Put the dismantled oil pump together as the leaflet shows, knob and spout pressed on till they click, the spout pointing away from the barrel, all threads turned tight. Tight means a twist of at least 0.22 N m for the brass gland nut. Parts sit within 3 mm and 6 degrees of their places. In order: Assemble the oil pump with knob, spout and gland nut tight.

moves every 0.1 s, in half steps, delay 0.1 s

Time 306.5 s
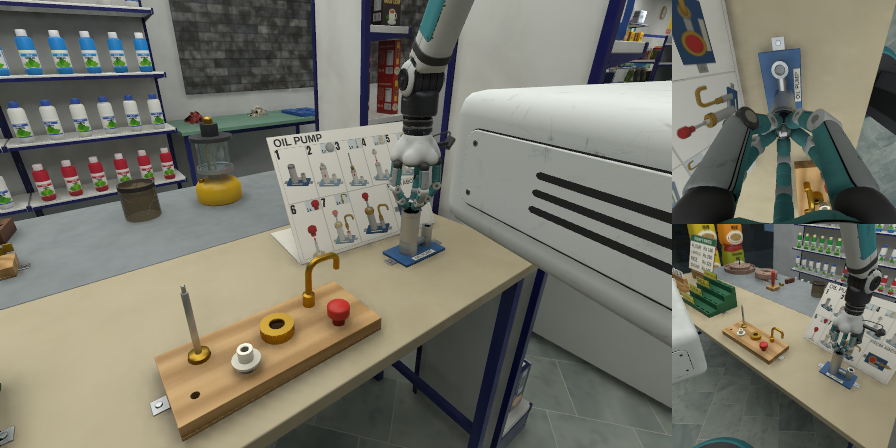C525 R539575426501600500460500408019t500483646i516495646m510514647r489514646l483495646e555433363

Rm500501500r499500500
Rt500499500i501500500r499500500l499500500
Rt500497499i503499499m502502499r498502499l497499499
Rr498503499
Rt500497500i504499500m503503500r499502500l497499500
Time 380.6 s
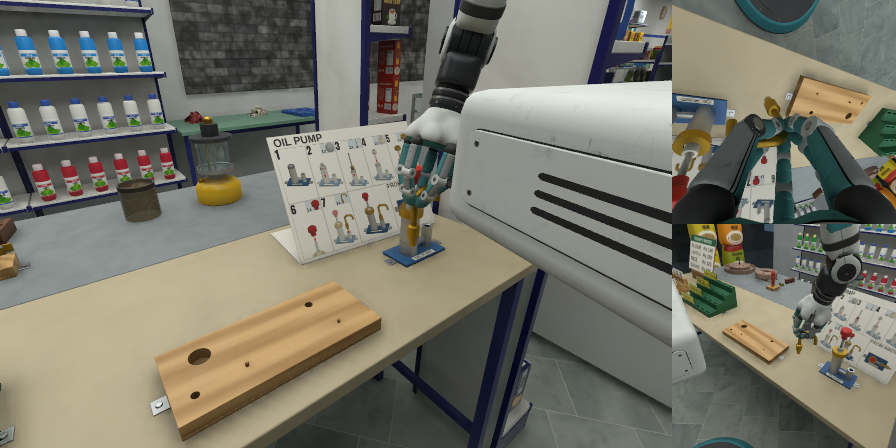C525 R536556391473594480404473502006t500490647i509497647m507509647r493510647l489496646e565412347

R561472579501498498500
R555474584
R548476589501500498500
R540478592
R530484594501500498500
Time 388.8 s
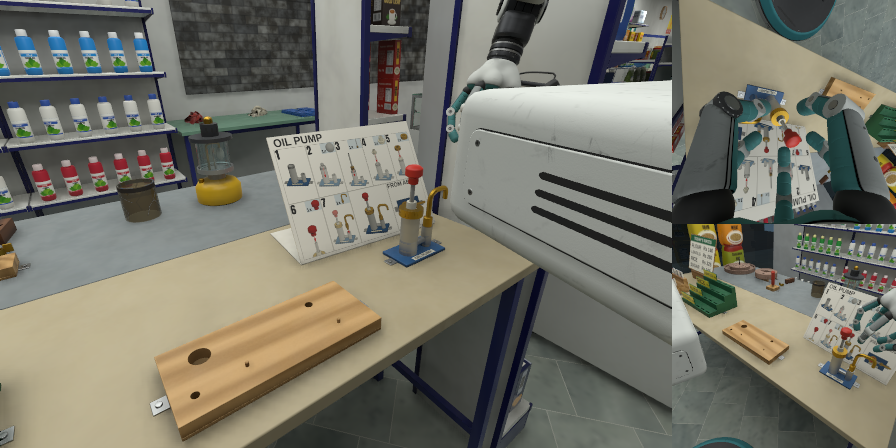C525 R567540422471593477405470499060t500462646i536488646m522531647r478531647l464488647e579419355

hold
hold
hold
hold
hold
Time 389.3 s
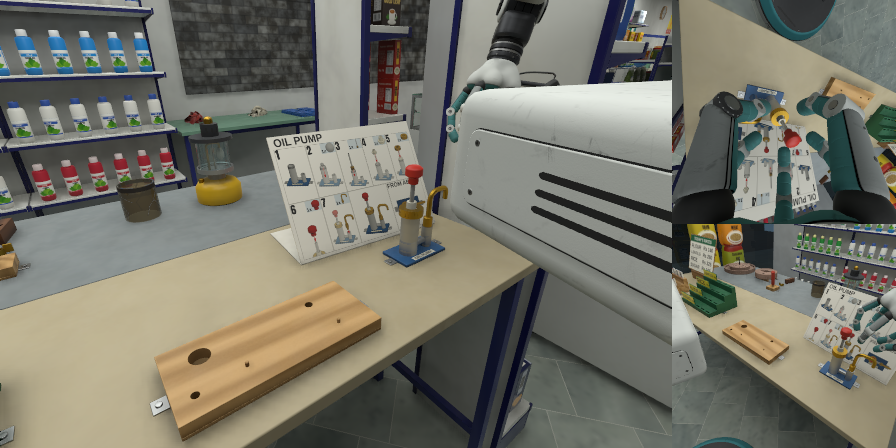C525 R567540422471593477405470499060t500462646i536488646m522531647r478531647l464488647e579419355

done
